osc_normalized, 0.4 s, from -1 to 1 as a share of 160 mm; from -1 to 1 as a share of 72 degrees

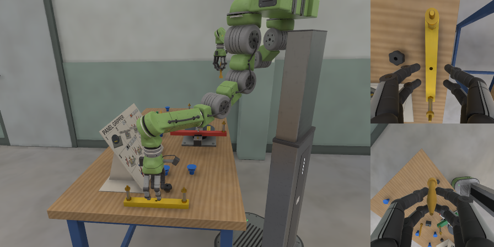R 603 -451 369, 0 0 -100, -100 7 0, 11, tips 19 -13 147, 18 13 147, -18 6 144, -18 -6 144. L 157 650 64, -1 0 -100, -58 81 1, 48, tips 18 32 147, 18 -32 147, -18 -31 147, -18 32 147. Base. Camera -398 1115 572, 62 -71 -33, -76 -65 -2

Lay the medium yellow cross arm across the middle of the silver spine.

[0.000, 0.000, 0.000, 0.000, 0.000, 0.000, 1.00, 0.000, 0.000, 0.000, 0.000, 0.000, 0.000, 0.000, 0.000, 0.000, 0.000, 0.000, 0.000, 0.014, -0.010, -0.229, -0.003, -0.002, 0.003, 0.24, 0.000, 0.000, 0.000, 0.000, 0.000, 0.000, 0.000, 0.000, 0.000, 0.000, 0.000, 0.000, 0.000, 0.000, 0.000]
